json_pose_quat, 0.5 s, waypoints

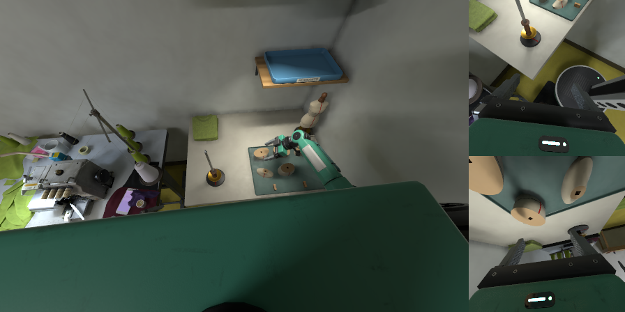R 572 -261 128, 18 65 -74, -96 27 1, 95. L 248 254 206, 39 -54 -74, -89 -42 -16, 110. Base. Camera 118 -25 915, 49 -5 -87, -12 -99 -1
{"right": {"position": [0.572, -0.261, 0.128], "rotation": [0.286, -0.562, 0.745, 0.219], "gripper": 0.095}, "left": {"position": [0.248, 0.254, 0.206], "rotation": [0.123, 0.773, -0.522, 0.338], "gripper": 0.110}, "base": [0.000, 0.000, 0.000]}

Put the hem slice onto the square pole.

{"right": {"position": [0.607, -0.376, 0.101], "rotation": [0.301, -0.527, 0.768, 0.205]}}
